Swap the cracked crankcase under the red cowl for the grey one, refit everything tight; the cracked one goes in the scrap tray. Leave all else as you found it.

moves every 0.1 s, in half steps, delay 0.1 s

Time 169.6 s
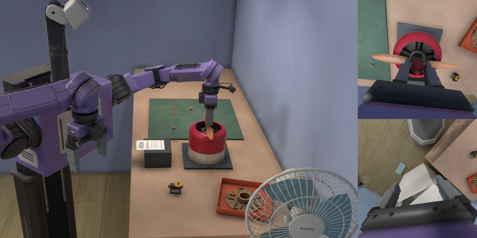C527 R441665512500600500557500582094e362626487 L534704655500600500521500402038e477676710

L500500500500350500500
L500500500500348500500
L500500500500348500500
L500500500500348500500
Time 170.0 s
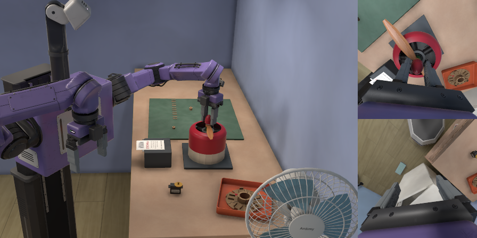C527 R441665512500600500557500582094e362626487 L534704655500600500586500450038e477674711

L500500500500350500500
L500498500500350500500
L500498500500350500500
L500500500500350500500
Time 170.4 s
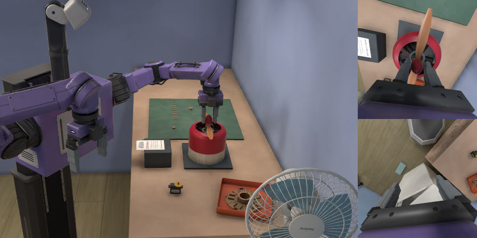C527 R441665512500600500557500582094e362626487 L534704655500600500596500529038e476672711

L500500500500350500500
L500500500500350500500
L500500500500350500500
L500500500500350500500
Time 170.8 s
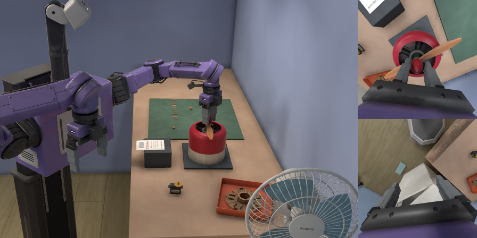C527 R441665512500600500557500582094e362626487 L534704655500600500543500590038e476670711

L500500500500348500500
L500500500500348500500
L498500500500348500500
L498500500500350500500
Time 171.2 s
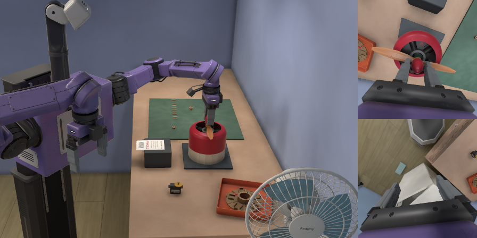C527 R441665512500600500557500582094e362626487 L534704655500600500462500593038e476669711

L500500500500358500500
L500500500500396500500
L500500500500440500500
hold
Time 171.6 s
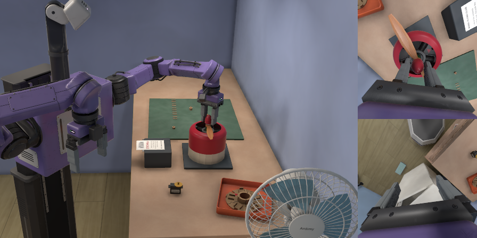C527 R441665512500600500557500582094e362626487 L534704655500600500415500552038e476667712

L500498500500492500485
hold
hold
hold
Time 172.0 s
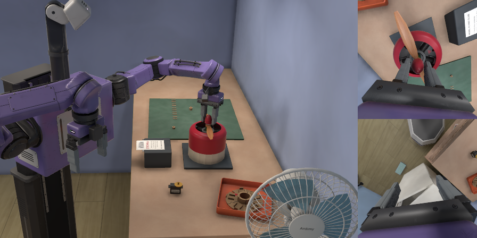C527 R441665512500600500557500582094e362626487 L534704655500600500413500549038e476667712

hold
hold
L500500498500508500500
L500500498500546498500
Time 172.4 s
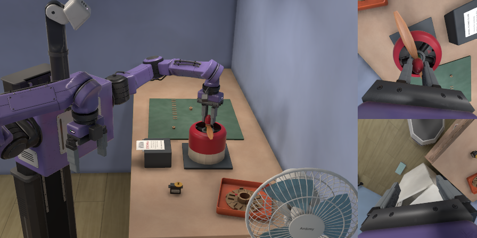C527 R441665512500600500557500582094e362626487 L534704655500600500413500550028e476667712

L500500498500592498500
L500500500500628500500
L500500500500644500500
L500500500500648500500
